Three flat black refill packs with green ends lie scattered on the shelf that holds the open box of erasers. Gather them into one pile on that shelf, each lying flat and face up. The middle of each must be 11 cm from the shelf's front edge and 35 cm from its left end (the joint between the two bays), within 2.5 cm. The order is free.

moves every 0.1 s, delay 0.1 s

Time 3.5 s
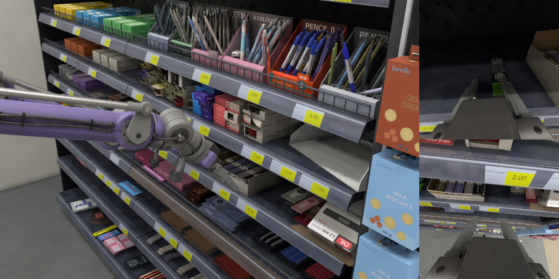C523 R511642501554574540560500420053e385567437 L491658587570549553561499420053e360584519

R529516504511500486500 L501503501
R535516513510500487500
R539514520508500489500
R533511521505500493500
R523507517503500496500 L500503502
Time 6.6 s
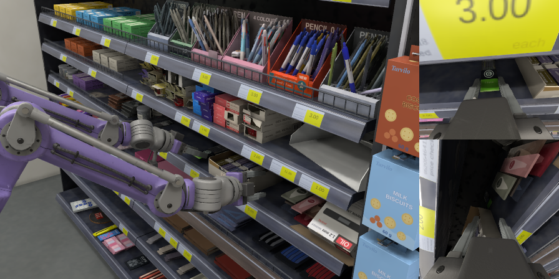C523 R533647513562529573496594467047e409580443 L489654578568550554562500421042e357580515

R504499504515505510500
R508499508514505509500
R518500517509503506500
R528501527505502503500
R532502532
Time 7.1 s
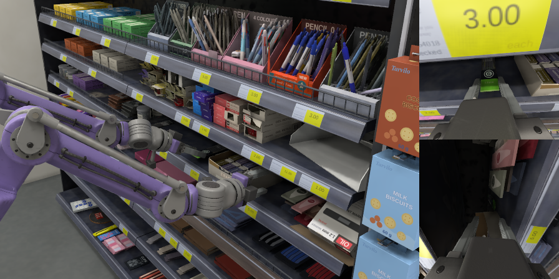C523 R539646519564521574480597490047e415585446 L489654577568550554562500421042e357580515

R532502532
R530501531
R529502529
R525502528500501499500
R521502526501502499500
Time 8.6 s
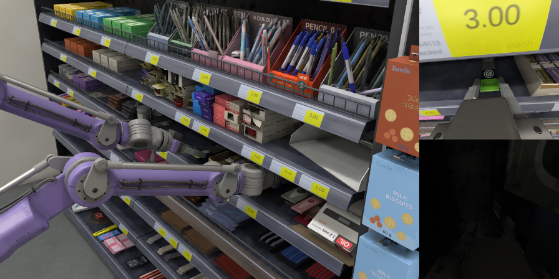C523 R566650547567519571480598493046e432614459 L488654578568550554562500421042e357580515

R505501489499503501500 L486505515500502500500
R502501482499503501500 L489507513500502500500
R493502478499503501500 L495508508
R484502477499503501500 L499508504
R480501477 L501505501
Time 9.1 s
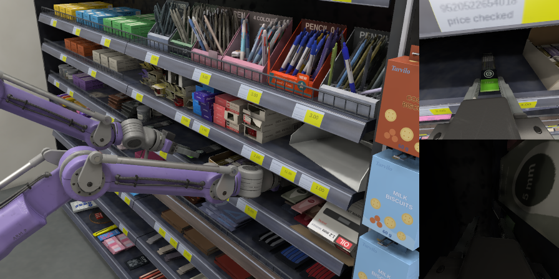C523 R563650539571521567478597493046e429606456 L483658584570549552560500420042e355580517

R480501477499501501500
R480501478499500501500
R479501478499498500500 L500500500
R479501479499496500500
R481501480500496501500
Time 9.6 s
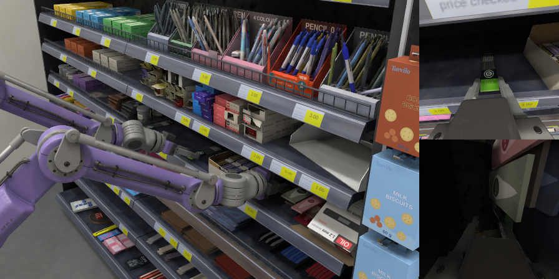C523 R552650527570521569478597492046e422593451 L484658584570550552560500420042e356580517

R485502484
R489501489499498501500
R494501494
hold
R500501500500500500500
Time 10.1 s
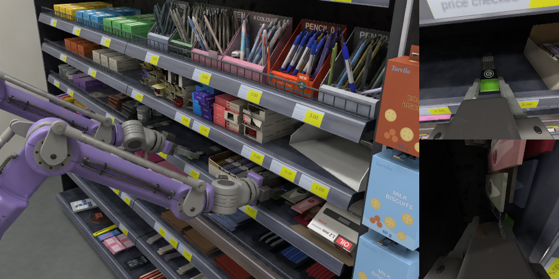C523 R547650522567522571478597491046e419590448 L484658584570550552560500420042e356580517

hold
hold
R501501500
R500500499499500501484 L500500500500500500512
R498491498499500500500
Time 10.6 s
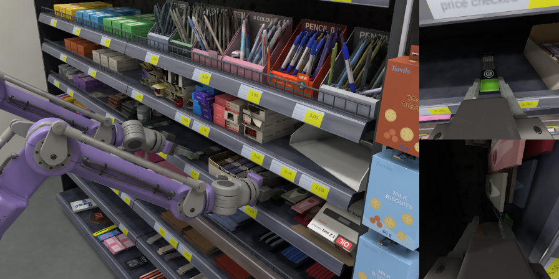C523 R547650522567522571478597491042e419589448 L484658584570550552560500420046e356580517

R494483495498499499500
R481485486494498496500 L500500500
R472493480489496493500
R477499484486495491500
R489502492485495490500 L499499499
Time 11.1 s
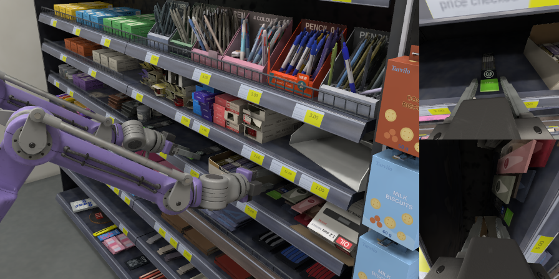C523 R538645515566526571488596476030e411581444 L484658584570549552560500420054e356580517

R496504498485494490500 L496493497
R498504500484494491500 L489486494
R498503499484494491500 L475484494
R497502499485494490500 L464487499
R498502499485495490500 L463493516
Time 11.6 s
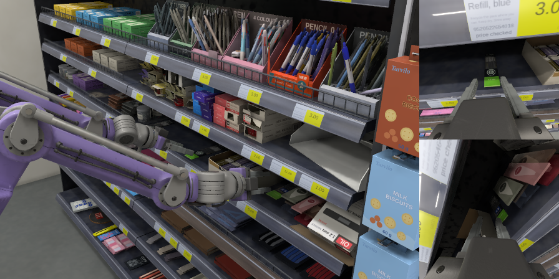C523 R536647514564535569508586449030e409580444 L474652582570550552560500420054e347574514

R498503499485495490500 L467499533499501501500
R499504499484494490500 L470502542
R498503499484494490523 L471502544
R498503498485495490500 L471502543
R498503498485495490500 L471502543
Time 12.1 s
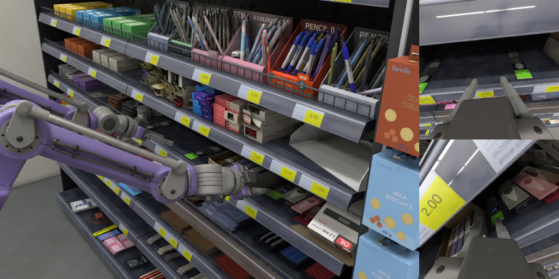C523 R535648514564542564529564429033e407578444 L457653603570551551559500419054e341572517

R498503499485494491500 L471502543
R498503499484494491500 L471502543
R498503499484494490500 L471502542
R498502499485495490500 L471503542500501501500
R499502498485495490500 L471502542
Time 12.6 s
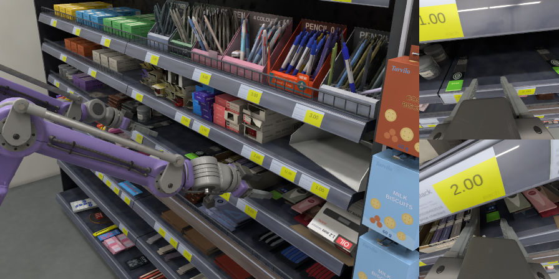C523 R534650513566548558546535419053e405577444 L442654626570551550558500419054e340574524

R499502498485494490500 L473502540
R498502498485494490500 L478502532
R498502498485495491500 L485501522
R499502499488496493500 L493500511
R500502499492497495500 L498500503
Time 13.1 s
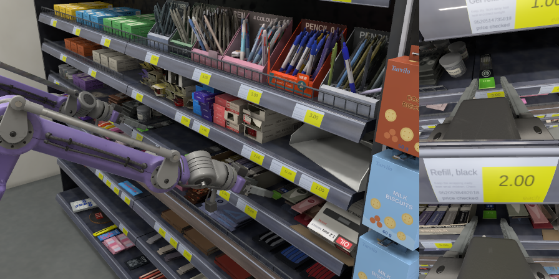C523 R534651512569551552558504419053e404577444 L432654641570551550558500419054e339577531

R500501499496499497500
hold
R500500500500500500500 L500500500
R500500500
hold
R501501500500500500497 L501501500
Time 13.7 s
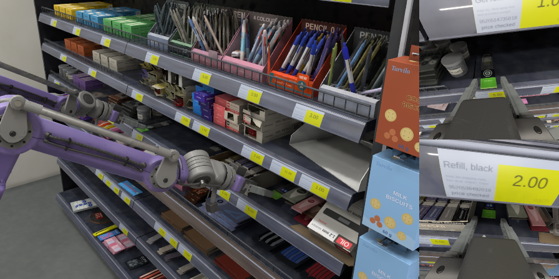C523 R534651512569551550559500419053e403576445 L432654641570551550558500419054e339577531

R505507503501500499500 L504504504500499499500
R510512506502501497500 L507508508
R515513510502501497500 L507510508501499499500
R517511513 L505509506501499499486
R517507513501500499500
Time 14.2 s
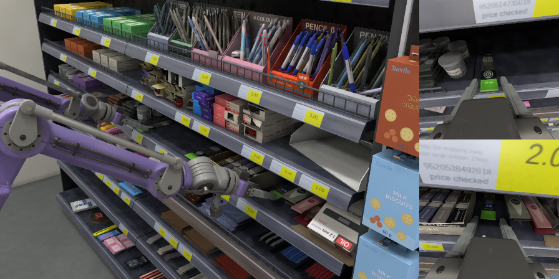C523 R538656515571548551558500419050e410581448 L434658643570550551559500419054e342580534

R515505512 L501501501
R511504509
R507504506
L500500500500500500497
hold
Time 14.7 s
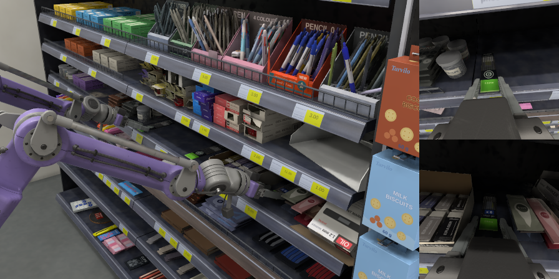C523 R545658520572547551558500419050e414586450 L435658644570550552560500420042e342580534

R501500500
L499499499
L497495498
L495491496
L492490494
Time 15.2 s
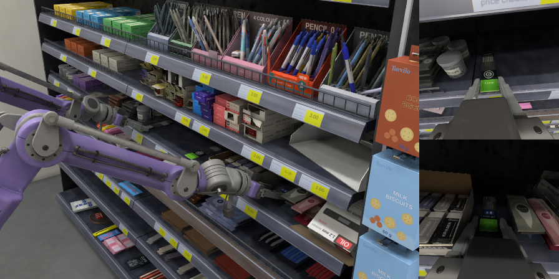C523 R545658520572547551558500419050e414586450 L434657643570550552560500420042e341579533

L489492492
L492495495
hold
hold
hold
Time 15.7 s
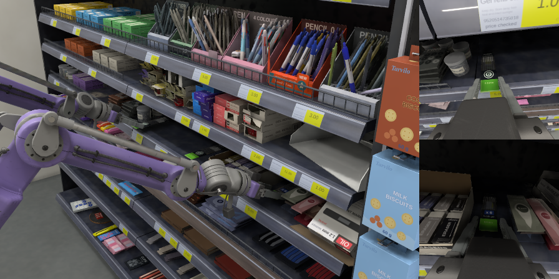C523 R545658520572547551558500419050e414586450 L431654641570550552560500420042e339577530

R500500500500500500489 L508500491
L516500482
L525499472
L532499466
L536498461
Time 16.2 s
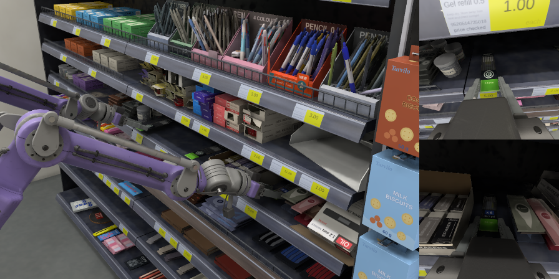C523 R545658520572547551558500419042e414586450 L439654632570550552560500420042e340575526

R500500500500500500497 L536498461
L536499461
R499500499 L536499461
R497496497 L536498461
R494493494 L536498460
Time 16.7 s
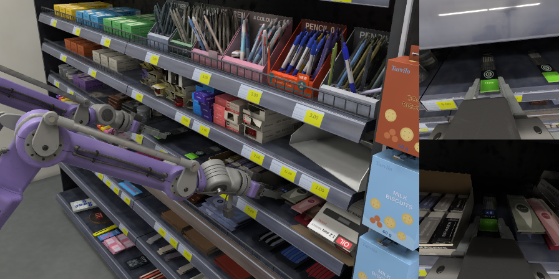C523 R544658520572547551558500419041e414585450 L458653611570550552560500420042e344575521

R491491492 L536499460
R491491492 L536499461
R494494495 L535500462
L533501465
L526505474
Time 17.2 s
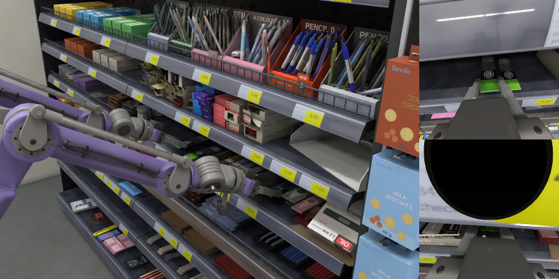C523 R541654516572547551558500419041e410582448 L477653590570550552560500420042e351577517

L517508483
L508509492
L504509499
hold
hold
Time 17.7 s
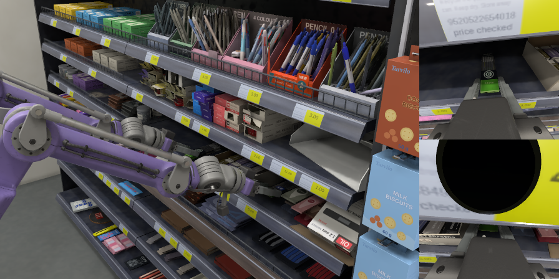C523 R541654517572547551558500419041e410582448 L484657584570549552560500420042e355580517

hold
R492496494 L499500500500500500512
R483491488
R476480482
R472470481
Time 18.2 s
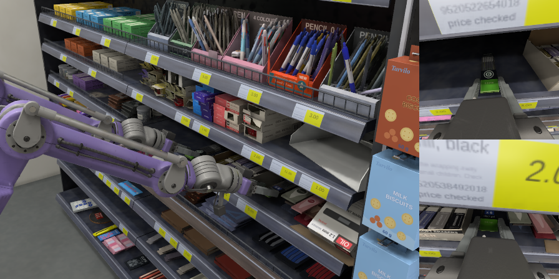C523 R536652513572547551558500419041e404577445 L484657584570550552560500420049e355579517

R468465489 L500500500
R466467502 L499499499
R466480520 L495492496
R467492535500499500500 L489485493499500500527
R468498542 L475483491
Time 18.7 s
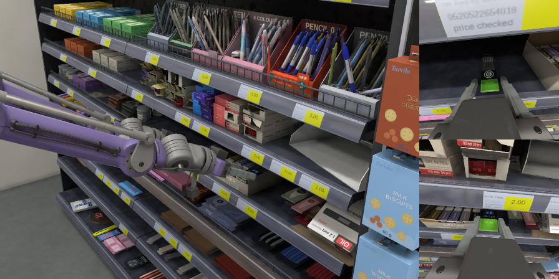C523 R519637515572547551558500419041e388569440 L482655583570550552560500420061e352577516

R468500543 L462484492
R468500543 L455487504500500501500
R468500543 L455490518
R469500543 L456492526
R469500543 L456492527
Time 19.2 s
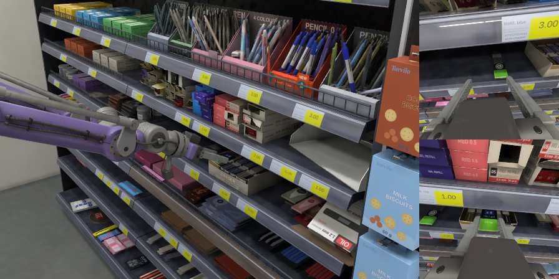C523 R502637538571547552559500419041e385568443 L461647585569551551560500420080e335568511

R468500542 L456492527
R468500542500499500500 L459493525500500501500
R469501543 L468495520
R472504544 L478496514
R479511545 L489498508
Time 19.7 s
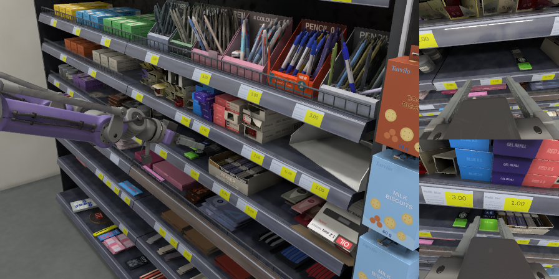C523 R485637561571547552559500420041e386571450 L441644598569551551559500420080e326566507

R488519544
R498527540
R505531534
R507527523
R506519511
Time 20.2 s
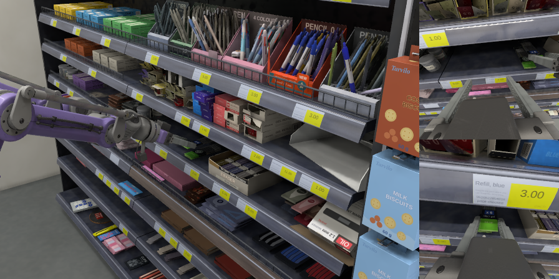C523 R482650582571547552559500419041e393581466 L439644599569551551560500420080e326565507

R504513504
R503510502
hold
hold
L499499500
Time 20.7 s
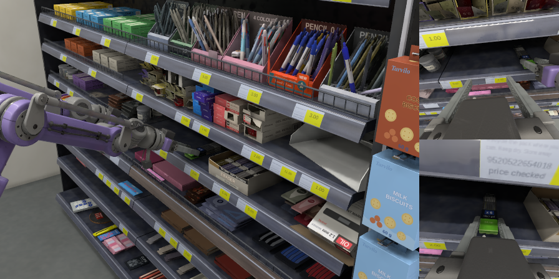C523 R484655584571547552559500420041e394583469 L439644599569551551560500420080e326565507

hold
R500500500500500500512 L500500500
hold
hold
hold
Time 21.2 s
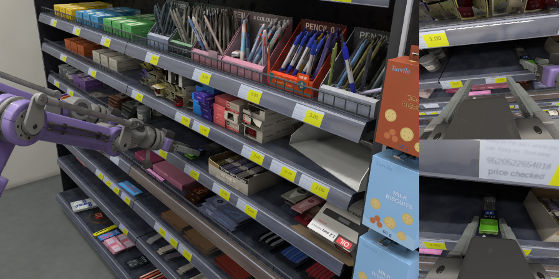C523 R484655584571547552559500420053e394583469 L439643599569551551560500420080e326565507

R499499499
R495493497
R490486493500500500527
R479483484
R469483476500500501500
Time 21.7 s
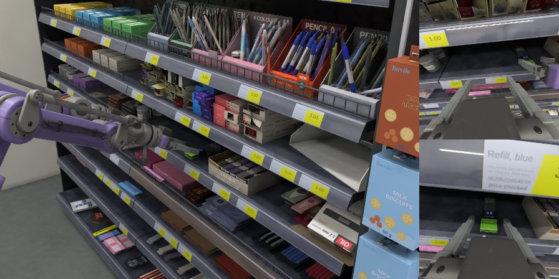C523 R479651581571547552560500420080e391579464 L439644599569551551559500420080e326565507

R464484473499500502500
R465485474498500503500
R473489479
R481493486499500502500
R491497493499500501500
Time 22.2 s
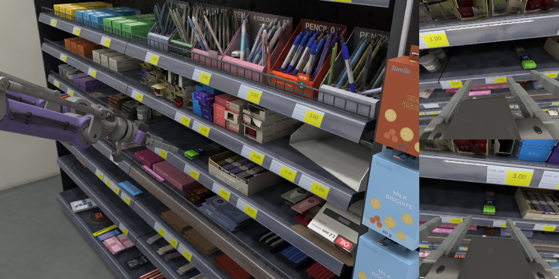C523 R463644569569551552560501420080e383570450 L439643599569551551559500420080e326565507

R497499498
hold
hold
hold
hold
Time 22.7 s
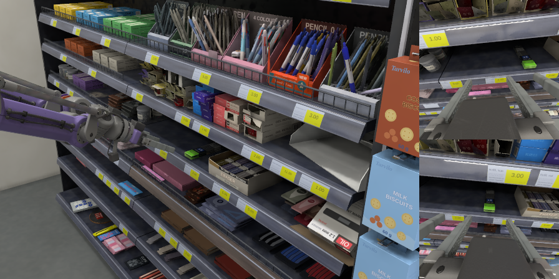C523 R462643568569551551560500420080e382569449 L439643599569551551560500420080e326565507

hold
hold
hold
hold
hold
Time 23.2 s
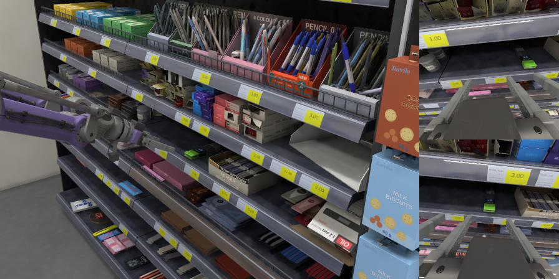C523 R462643568569551551560500420080e382569449 L439643599569551551560500420080e326565507

done
